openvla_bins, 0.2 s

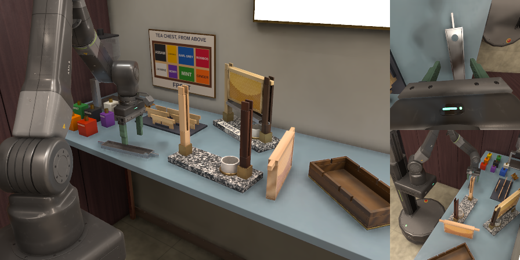R -216 21 1224, 1 92 40, -47 36 -81, 73. Camera 563, -2 -92 -40

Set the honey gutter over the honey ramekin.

113 132 133 137 116 141 170
